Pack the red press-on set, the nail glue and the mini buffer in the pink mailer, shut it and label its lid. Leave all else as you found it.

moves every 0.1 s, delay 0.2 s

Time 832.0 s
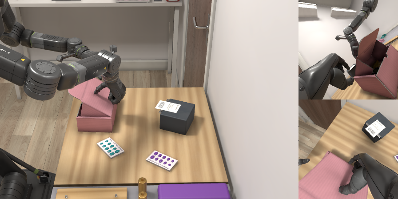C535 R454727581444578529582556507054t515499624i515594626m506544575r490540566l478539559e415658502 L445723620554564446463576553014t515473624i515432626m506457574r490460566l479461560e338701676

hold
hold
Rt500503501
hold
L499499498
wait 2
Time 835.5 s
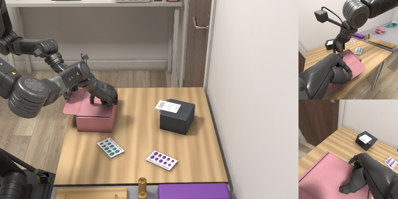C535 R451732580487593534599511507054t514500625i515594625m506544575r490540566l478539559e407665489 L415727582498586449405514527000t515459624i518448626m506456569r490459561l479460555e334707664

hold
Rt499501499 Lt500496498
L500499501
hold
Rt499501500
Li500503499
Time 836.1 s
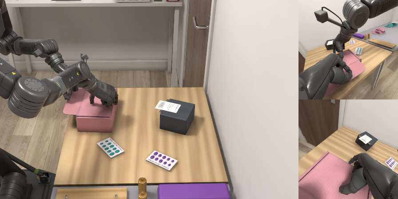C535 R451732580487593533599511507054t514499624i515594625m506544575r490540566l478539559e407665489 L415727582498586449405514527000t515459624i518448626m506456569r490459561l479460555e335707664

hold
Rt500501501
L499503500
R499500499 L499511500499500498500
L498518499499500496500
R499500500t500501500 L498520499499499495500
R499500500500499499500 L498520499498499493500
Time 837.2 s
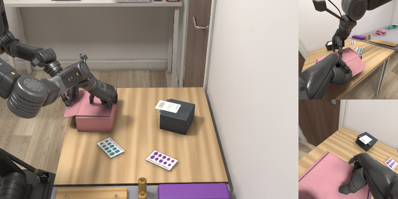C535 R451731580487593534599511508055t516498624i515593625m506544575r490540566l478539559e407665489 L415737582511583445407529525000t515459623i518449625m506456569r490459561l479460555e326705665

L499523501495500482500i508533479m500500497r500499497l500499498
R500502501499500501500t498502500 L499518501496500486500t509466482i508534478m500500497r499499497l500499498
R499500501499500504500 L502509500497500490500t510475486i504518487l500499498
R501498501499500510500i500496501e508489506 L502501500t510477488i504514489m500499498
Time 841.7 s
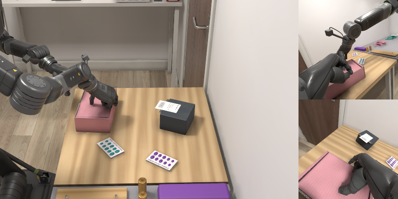C535 R451733580486593533599512507056t515497624i515594626m506544575r490540566l478539559e409663490 L415723582526577441415547524000t509455623i522450623m507455564r490457557l479458552e322704667

Lt504481491i503519490
Rt498507501 Lt505470482i505529482m500500499r500500499l501500500
Lt505475485i507523485m500500497r500499497l500499498
Rt498507500 L501500500t505489495i506507496m500500497
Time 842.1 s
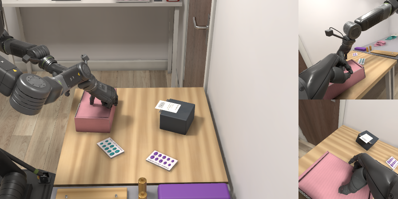C535 R451733580486593534599512507056t515498624i515594626m506544575r490540566l478539559e409663490 L414723582525577441415547524000t508447619i519463618m507456567r490458559l478459554e322704667

Lt504501502i504493504m500499498r500499497l500499498
Rt498508500 Lt503509505i503485508m500500497l500499498
L501500500t502512506i502483508m500500497r500499498
Lm500502499r500500501l501501500
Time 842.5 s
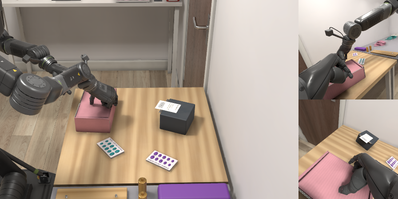C535 R451733580486593533599513507056t515498624i515594626m506544575r490540566l478539559e409663490 L415723582525577441415547524000t509446619i520464617m506453565r490457556l478458552e323704667

Lt501501500i500499500m500502502r500501503l501502502
R499504499t498509501 L500500500t503483491i502517490m500502503l501502503 B501500500
R497504499 L497500500t505471482i505528482m500500502l500500501 B503500500
R494504499 L494499500t505476486i508523485m500499498r500499498l500499499 B506500500
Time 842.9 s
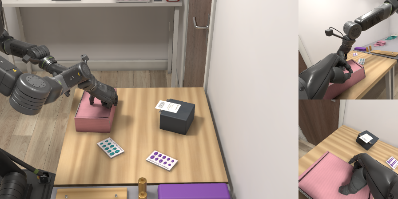C535 R451733580486593533599513507055t515498624i515594626m506544575r490540566l478539559e409663490 L415723582525577441415547524000t510454623i522451623m506456564r490458557l478459552e323704667

R492505499t498508501 L492499500t504490496i505506496l500499498 B509500500
R490505499 L490500500t502521509i500472512m500502510r500502508l501502507 B512500500
R488505499 L488501500t502518509i501475512 B513500500
R486504499 L487500500i502478509 B514500500
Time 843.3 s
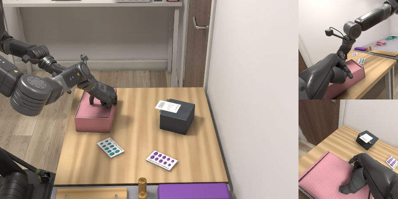C535 R451733580486593534599512507054t515499624i515594626m506544575r490540566l478539559e411664489 L414723582526577441415547524000t508445617i520466614m506454564r490457557l478459552e323703667

R486504499 L486499500i502488503 B514500500
R487504499t498510501 L487499499t501501500i499496500 B513500500
R489504499 L489500499t502499499i498497500 B511500500
R491504499e497503498 L491500499t503492497i498500499 B509500500
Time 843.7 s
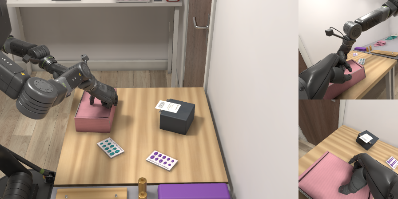C535 R451733580486593533599513507055t515498624i515594626m506544575r490540566l478539559e416666487 L415723582526577441415547524000t510462625i521441625m506456574r490460566l479461559e323701667

R494504499 L494500500t505478491i501514493m500500497r500500498l500500498 B506500500
R497504500t498511501 Lt506468483i504527486r500500497l500500497 B503500500
Lt505472484i503526486m500500497r500500497l501500497
L500499500t505483491i501517492m500500497r500500497l501499497
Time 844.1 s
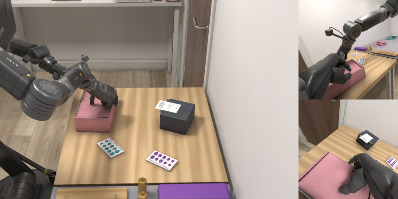C535 R451733580485593533599513507055t515498624i515594626m506544575r490540566l478539559e418665487 L415723582525577441415547524000t511450621i519445622m506456572r490460564l479461558e323700667

L500499500t507494497i503502499m500500497r500500497
Rt499511500 Lt505504502i501489505m500500497r500500497l500500498
Lt504511505i500483507m500500497r500500497l500500498
Lm500500497l500500498
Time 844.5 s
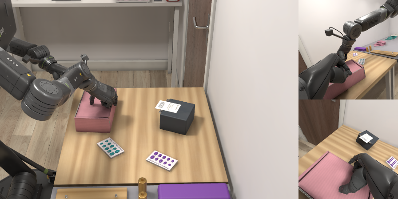C535 R451733580486593533599513507054t515500625i515594626m506544575r490540566l478539559e418665487 L414723582526577441415547524000t509446618i520452619m506455569r490460560l479460555e323700667

Lm500500497r500499499l500499499
Lt503502501i500498501m500501499r499498500l500499500
Lt503485493i502515494m500501501r499499501l500500501
Rt499510501 Lt505472485i504528486m500501500r500499500l500500501
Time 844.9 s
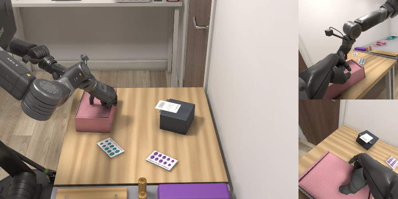C535 R451733580485593533599513507054t515500624i515594626m506544575r490540566l478539559e418665487 L414723582526577441415547524000t512456623i519439625m506455566r490459558l479460553e323700667

R501500500500500500500 Lt505472483i504528484m500500498r500499499l500499499
Lt506480489i504520490m500500497r500499497l500499498
Lt507491495i504507497m500500497
Rt499505501 Lt505501501i501492505m500500497r500499498l500499498
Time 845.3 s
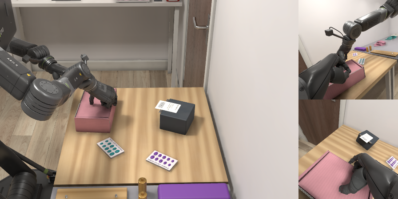C535 R450733580484593533599514508050t515504625i515594626m506544575r490540566l478539559e418665487 L415723582525577441415547524000t508445617i519457617m506455565r490458558l478459552e323700667

Lt504509504i501485507r500499498l500499498
Rt500504501 Lt502511504i499485506
Rt500503500 Lt502510504m500501501r500500501l501501501
Rt500502500 Lm500501503r500501503l501502503
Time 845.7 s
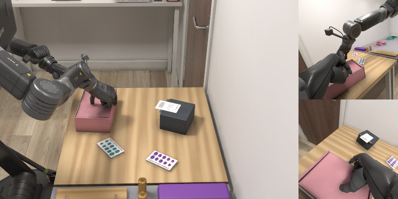C535 R451733580485593533599514508050t514504625i515594626m506544575r490540566l478539559e418665487 L415723582525577441415547524000t509450619i520446623m506455563r490457555l478458550e323700667

Rt500501500 Lt502495498i500506498m500501504r500501504l501502504
Rt500501500 Lt504480491i503521491
Rt500500499 Lt506469483i505530483m500500501r499500500l500499500
Lt504478488i499520489m500500497r500499497l500499498
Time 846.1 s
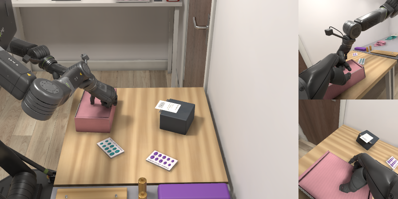C535 R451733580485593533599514508051t515503625i515594626m506544575r490540566l478539559e418665487 L415723582525577441415547524000t513450620i523446623m506456566r490458559l479460554e323700667

Rt500500499 Lt502495498i499500501m500500497
Rt500499500 Lt504503503i501492505m500499498l500499498
Lt504510506i500485506m500499497r500499498l500499498
Rt500499500 Lt502514507i499483506
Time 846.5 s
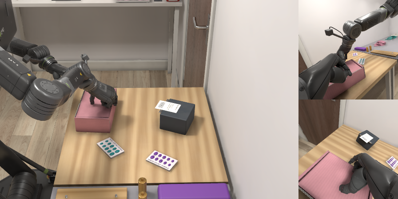C535 R451733580485593533599513508052t515502624i515594626m506544575r490540566l478539559e418665487 L415723582525577441415547524000t510442616i520457618m506454565r490457557l478459552e323700667

Rt500498500 Lt502513505i499485505m501503499r500500501l501500501
Lt502511504m501503502r500501503l501501503
Rt499498500 Lm500502504r500502504
Lt502492497i501508497m500501504l500501503
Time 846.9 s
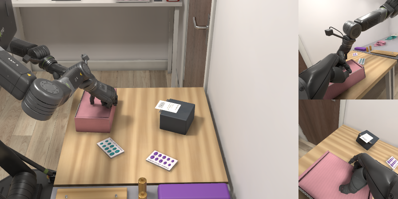C535 R451733580485593533599513508053t515501624i515594626m506544575r490540566l478539559e418665487 L415723582525577441415546524000t510453622i519442624m506454563r490457556l478458551e323700667

Rt499499500 Lt504477488i501524489m500500502l500501501
Lt506469482i504529484m500500499r499499499l500500499
Rt499499500 Lt505478488i503520490m500500497r500499497l500499498
Lt507489495i505510496m500500497l500499498
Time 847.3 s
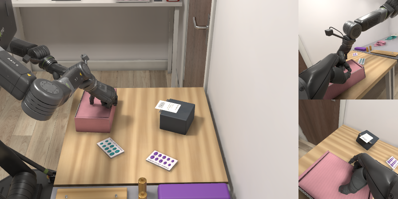C535 R451733580485593533599513507054t515500624i515594626m506544575r490540566l478539559e418665487 L415723582525577441415546524000t510450620i518446622m507456567r490459559l478460554e323700667

Lt505501501i501492505m500500497r500499498l500499498
Lt504508504i500486507m500500497r500499498l500499498
Lt502511504i498485506r499499498
Rt499500500 Lm500501500r500500501l501501501
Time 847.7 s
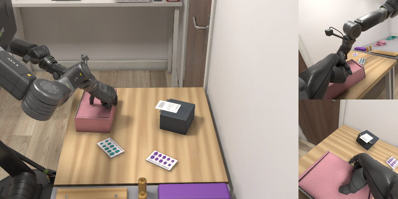C535 R451733580485593533599513507055t515499624i515594626m506544575r490540566l478539559e418665487 L415723582525577441415547524000t510447619i520451622m506454564r490457556l478458551e323700667

Lm500501503r500501503l501502503
Rt499501500 Lt502500500i500501499m500501504r500502504l501502503
Lt503484493i502517493m500501503l500501503
Lt505471485i504529485m500500501l500500501
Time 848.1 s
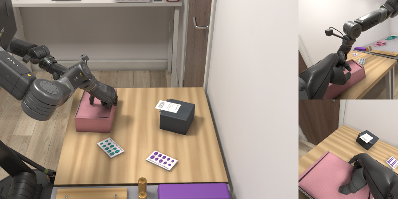C535 R451733580485593533599513507055t515499624i515594626m506544575r490540566l478539559e418665487 L415723582525577441415547524000t512455622i519440625m506455566r490458558l479460553e323700667

Lt505473485i503526485m500500497r500499498l500499498
Lt505485493i502514493
Lt506496498i503499501m500500497r500499497
R501498500t500503501i500499500 Lt504502501i501491505m500500498l500500499
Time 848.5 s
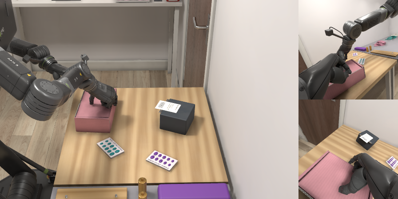C535 R451733580485593533599513507055t515499624i515594626m506544575r490540566l478539559e418665487 L415723582525577441415547524000t508444617i519456618m506455566r490458558l478459553e323700667

R505485500500498500500t500509500i500493500 L503499504501503501500t501509503i498489505m500501500r500500501l501500500
R511472500499495501500t500512500i500489500 L507498510501507502500t500518505i498488505m500499503r500503503l501501504
R518474501496485505500t500510500i500489500 L511498516502511503500t501524506i499486506m500501505r500501505l501502507
R522485503494473509500t500510500i500489500 L513498520503513504500t501523505i499485506m500502508r500501504
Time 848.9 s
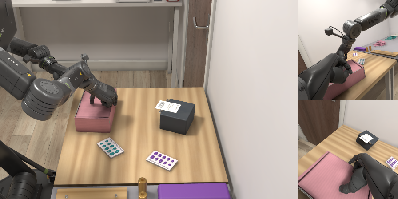C535 R452730580485593533599513509047t515505625i515589626m506544575r490540566l478539559e419662486 L415723583523577441415546527000t511445617i521452621m506455565r490458557l478459552e328699672

R525493504493467510500t500510500i500489500 L515498522504515505500t502513503m500502507r500500503
R524497504492466509500t500509500i500495500 L516497524505516505500i499498500r500500502l500500502
R521500504491465507500t500502500i500496500 L517497525506516505500r500500502e564454545
R519500504490464506500t500502500 L516497525505516505500t501500501i498501500r500500502e555454533
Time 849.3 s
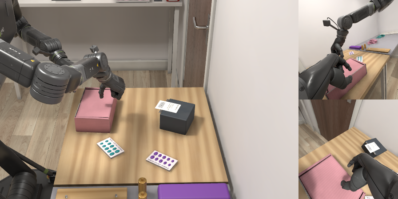C535 R461724580463592512584528546025t515519625i515575626m506544575r490540566l478539559e428650494 L421722592505582442421538547007t512469623i519437627m506456574r490460563l479461558e352688693

R517500504489464505500t501504499i501491499m500500499r500500499 L515497525505517504500t501499501i498500500r500500502e546458523
R517500504489463504500t500500499i500498500m500499500r499500500 L516496525506517504500i498501499r500500502e536466514
R517501504488462503500t500501500i500501500m500499500r499500500 L516496524506517504500t501499500i498501499
R517501504487462501500t500499500i499503500m500500501r500500501 L515495523506518503500
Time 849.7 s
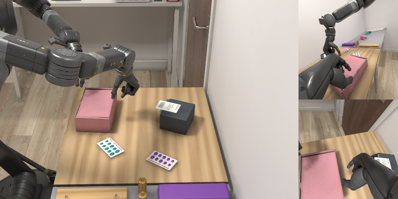C535 R468725581457589482555541573020t515522624i516570625m506544574r490540566l478539559e433649513 L426722602490586449430530565007t513469624i517438627m506456574r490460565l479461559e371671704

R516501503487461499500m500501500 L515495523506519502500t501499500
R516501502487461497500 L515494523507519502500
R516502501488461496500 L515495522507519502500
R515502500488461494500 L515495523507519501500
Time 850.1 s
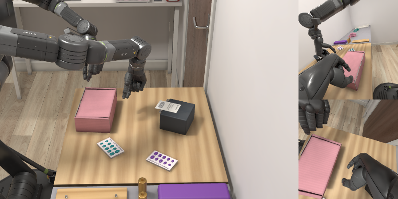C535 R476725581475582448511556582022t515521624i515572625m506544574r490540566l478539559e432650540 L433721613475589461448521583006t514468624i516438626m506456574r490460566l479461559e379669702

R514502499489460493500 L515496523507519500500
R514501498489461492500 L514496523508518500500
R514502497490461491500e502507492 L514497522508518500500
R514502497492461490500e509510473 L514497522508518499500
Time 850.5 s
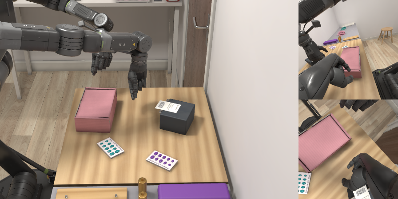C535 R484726582515572432474569567022t515521624i515572625m506544574r490540567l478539559e426652557 L439720623466591478472512595005t514467624i516438626m506456574r490460566l479461559e389668698

R515503496494461489500e510513465 L513497521507518498500
R516504495495462489500e507515466 L511496518506515498500
R517507495496465489500e504514470 L509497515505512499500
R517510494497474492500e499513480 L505498511504509499500
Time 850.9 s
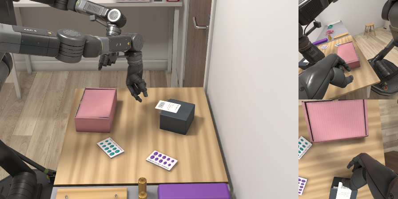C535 R493728581564558449454582534022t515521624i515572625m506544574r490540567l478539559e429656544 L445719634465594497499502600005t514467624i516438626m506456574r490460566l479461559e397666694

R514511494498483495500e497513491 L503498507503506499500
R508507496499492497500
R502502498 L500499500
hold
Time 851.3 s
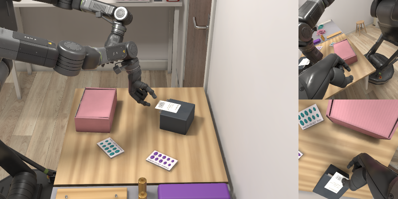C535 R499731580579551466453586519022t515521624i515572625m506544574r490540567l478539559e429661538 L447719638466594504507498600005t514467624i516438626m506456574r490460566l479461559e400665692

hold
hold
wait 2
R499498497 L498498498
L497498498
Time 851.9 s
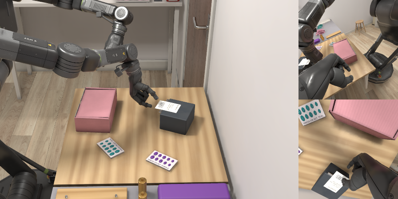C535 R500731580580550467454587519022t515521624i515572625m506544574r490540567l478539559e429661538 L447719638466594504508498600005t514467624i516438626m506456574r490460566l479461559e400665692

hold
hold
R500499499
R505500496t500504500i500495500
R512501493
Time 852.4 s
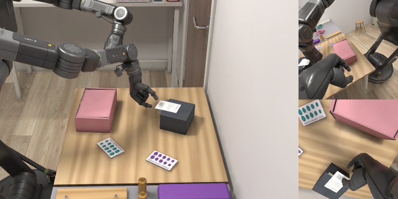C535 R500731579580550467454587519022t515521624i515572625m506544574r490540567l478539559e429661537 L447718637466594504508498600005t514467624i516438626m506456574r490460566l479461559e400665692

R515502491500499500500t500504500i500495500
R514502493t500503500i500495500
R508500495t500503500i500495500
Rt499503500i500495500
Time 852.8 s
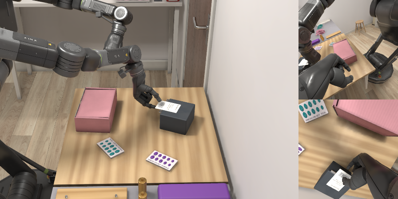C535 R505732577580550467454587518015t515526624i515566625m506544574r490540567l478539559e428661540 L447719637466594504508498600005t514467624i516438626m506456574r490460566l479461559e400665692

R499498499t500503500i501495500
Rt500503500i501495500
Rt500504500i500495500
Ri500495500
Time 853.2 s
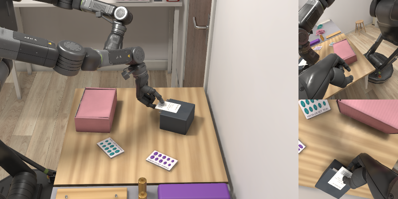C535 R506732576580550467454587518009t515529624i516561626m506544574r490540567l478539559e428661541 L447718637466594504508498600005t514467624i516438626m506456574r490460566l479461559e400665692

Rt500504500i501495500
Rt500504500i501494500
Rt500504500
Rt500504500i500496499
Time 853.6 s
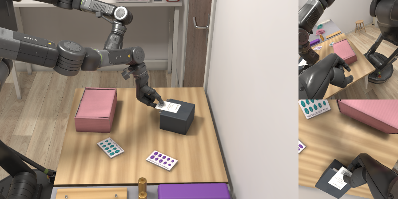C535 R506732576580550467454587518002t515533624i516555626m506544574r490540567l478539559e428661541 L447719637466594504508498600005t514467624i516438626m506456574r490460566l479461559e400665692

Rt500504500
R498498499t500504500
R493493501t500503499i501496499r500500499
R488487503t501509497i502489496m500500497r500500497l501500498
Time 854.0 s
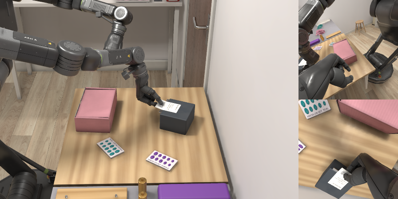C535 R506732576580550467454587518000t515537625i517551625m506544574r490540567l478539559e428661541 L447718637466594504508498600005t514467624i516438626m506456574r490460566l479461559e400665692

R485484504t501514494i503483493
R484483505t502515494i503484493m500500497r500500497l501501497
R484483505t502515494i503484493m500500497r500500497 L499499499
R485483505m500500497r500500497l500500498
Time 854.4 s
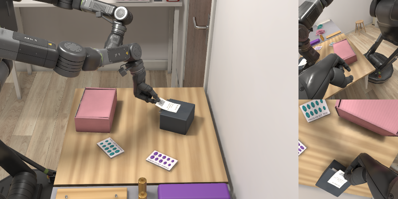C535 R502728578580550468454587518000t515538624i517549625m506544572r490540564l479539557e430659535 L447718637466594504508498600005t514467624i516438626m506456574r490460566l479461559e400665692

R486484504m500500497r500500497l500500498
R487485504m500500497r500500497l500500498
R491490501
Rm500500497r500501497l500501498
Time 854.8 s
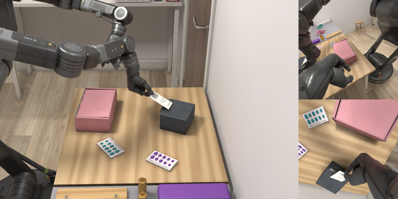C535 R496721581580550468454587518000t515538624i517548625m506544568r490540560l479540554e431657532 L447719637466594504508498600005t514467624i516438626m506456574r490460566l479461559e400665692

R498499499
Rm500500497l500501498
hold
Rm500501498r500501499l500501499
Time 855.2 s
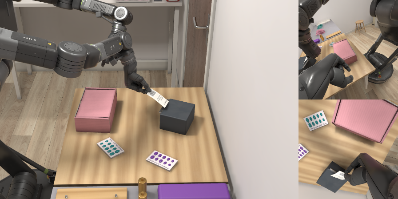C535 R495720581580550467454587518000t515538624i517548625m506544564r490541557l478541552e431657531 L447719637466594504508498600005t514467624i516438626m506456574r490460566l479461559e400665692

R497498499
R483497499501498500500
R465496499502495500500r499501499 L499499497
R448495499504493499500e500502467 L500500484
R439493498504492499500 L501501468
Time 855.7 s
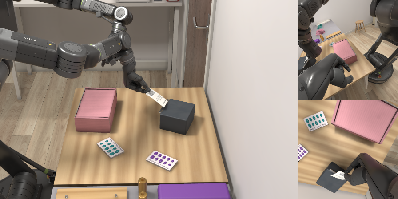C535 R491719581581550469453587518000t515538624i517548625m506545562r490542556l478542551e431657526 L447719637466594504508498600005t514467624i516438626m506456574r490460566l479461559e400665692

R435493498504492499500 L502501457
R435494498504492500500 L502502453e517506479
R435494499504492500500 L503502453
R435495500504492499500 L503502453
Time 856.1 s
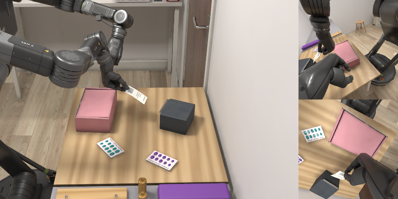C535 R463717582585550483452586518000t515538624i517548625m506545562r490542556l478542551e430659514 L448720622466594505508498600005t514467624i516438626m506456574r490460566l479461559e405667685

R439500500504492499500 L502502453
R446507499503493500500 L502502453
R465517499502496500500 L503502452
R483524500 L503504452
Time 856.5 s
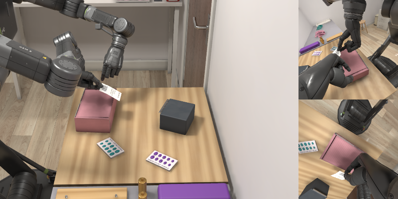C535 R441717583586550495451586517000t515538624i517548625m506545562r490542556l478542551e428664510 L449721606466594505508498600005t514467624i516438626m506456574r490460566l479461559e412670674

R495523500 L500509456
R498517500 L498514461e508506472
R498509500 L496518474e504506481
Rt503516494i503485493r500501500 L496518487
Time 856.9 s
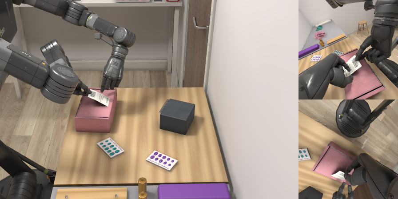C535 R435725583587550497451586517000t515538624i517548625m506545562r490542556l478542551e425669511 L450724587465594505508498600005t514467624i516438626m506456574r490460566l479461559e417673661

L496516497
L497512500
L498507501
Li499499500
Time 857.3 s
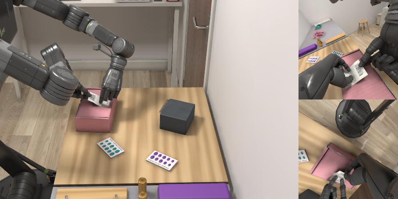C535 R434727583586550497451585517000t515538624i517548625m506545562r490543556l478542551e425669511 L449731582466594504508498600005t514467624i516439626m506456574r490460566l479461559e416676658

L498504501i499498500
hold
hold
Li499498501
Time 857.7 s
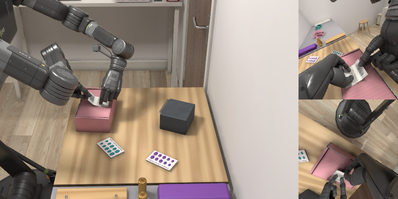C535 R434727583586550497451585517000t515538624i517548625m506545562r490543556l478542551e425669511 L449731582466594504507498600005t515468624i516440625m506456574r490460566l479461559e416676657

Li499497501
R500499501
Lt500500501
R500499501
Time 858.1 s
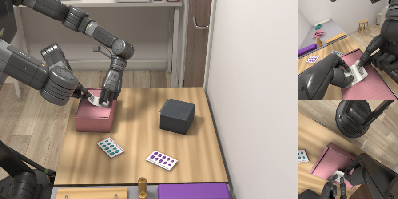C535 R434727583586550497451585517000t515538624i517548625m506545562r490543556l478542551e425669511 L449731582466594504507498600005t515468624i516440625m506456574r490460566l479461559e416676657

Li499496501
hold
Lt499501500i498496501
Rt502508497i501493497
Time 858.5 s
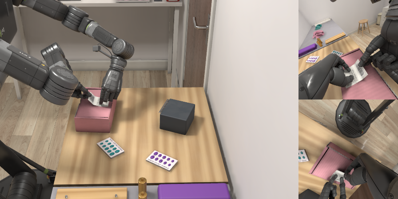C535 R435727583586550497451585517000t515538624i517548625m506545562r490543556l478542551e425669511 L449731582466594504507498600004t515467625i516439625m506456574r490460566l479461559e416676657

Rt499500500i500499500 Lt499502500
Rt500499500i500501500
Rt500499500i500502500
Rt501498500i500503500 Li498495501
